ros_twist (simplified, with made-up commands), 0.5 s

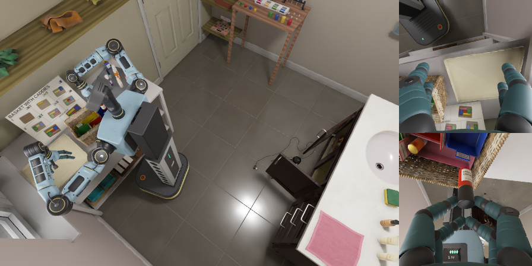R 341 -128 1031, -47 7 -88, -16 -99 1, 20, tips 19 -17 130, 19 19 131, -19 6 126, -19 -6 126. L 346 315 1022, 4 -3 -100, 50 87 0, 112, tips 19 66 131, 19 -66 131, -19 -66 131, -19 66 131. Base. Camera -587 425 2210, 17 -41 -90, -94 -33 -3

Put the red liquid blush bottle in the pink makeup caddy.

right_twist: {linear: {x: -0.005, y: 0.023, z: -0.131}, angular: {x: -0.01, y: -0.01, z: -0.30}}
right_gripper: {position: 0.006}
right_thumb: {thumb_x: 0.000, thumb_y: 0.000, thumb_z: 0.000}
right_index: {index_x: 0.000, index_y: 0.000, index_z: 0.000}
right_middle: {middle_x: 0.000, middle_y: 0.000, middle_z: 0.000}
right_ring: {ring_x: 0.000, ring_y: 0.000, ring_z: 0.000}
left_twist: {linear: {x: 0.000, y: 0.000, z: 0.000}, angular: {x: 0.00, y: 0.00, z: 0.00}}
left_gripper: {position: 0.112}
left_thumb: {thumb_x: 0.000, thumb_y: 0.000, thumb_z: 0.000}
left_index: {index_x: 0.000, index_y: 0.000, index_z: 0.000}
left_middle: {middle_x: 0.000, middle_y: 0.000, middle_z: 0.000}
left_ring: {ring_x: 0.000, ring_y: 0.000, ring_z: 0.000}
cmd_vel: {linear: {x: 0.000, y: 0.000}, angular: {z: 0.000}}
